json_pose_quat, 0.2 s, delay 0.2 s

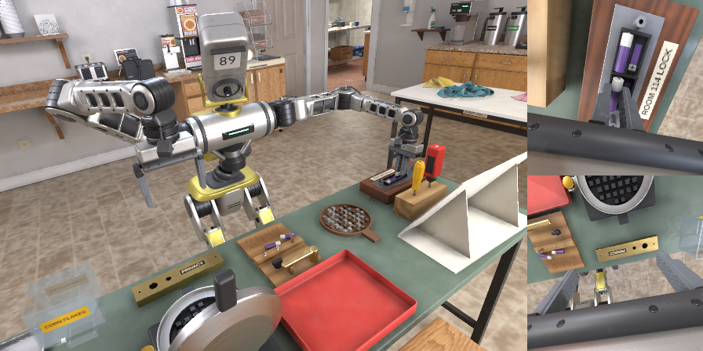R 384 -295 335, 0 0 -100, 0 -100 0, 110. L 343 555 80, 1 -12 -99, -100 -1 -1, 13. Base. Camera 994 -418 671, -77 43 -47, 52 85 -8
{"right": {"position": [0.384, -0.295, 0.335], "rotation": [0.000, 1.000, 0.000, 0.000], "gripper": 0.110}, "left": {"position": [0.343, 0.555, 0.080], "rotation": [0.039, 0.709, -0.703, 0.043], "gripper": 0.013}, "base": [0.000, 0.000, 0.000]}

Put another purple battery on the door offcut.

{"left": {"position": [0.343, 0.557, 0.073], "rotation": [0.030, 0.706, -0.707, 0.030], "gripper": 0.000}}
